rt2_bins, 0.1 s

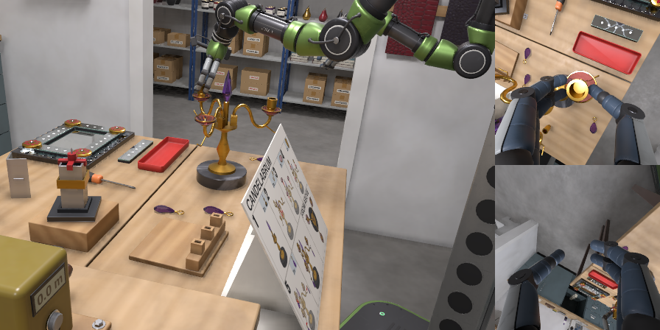R 565 -139 315, 41 2 -91, -80 49 -35, 38, tips 0 -28 146, 12 27 146, -12 27 146. L 689 323 254, 6 38 -92, 72 -66 -22, 30, tips 0 24 145, 12 -24 147, -12 -23 147. Base. Camera -289 1292 602, 58 -72 -39, -75 -65 9

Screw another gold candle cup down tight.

0 128 128 128 128 128 128 179 128 128 128 128 128 128 128 128 128 128 128 128 130 127 165 193 128 128 128 128 128 128 128 128 128 128 128 128
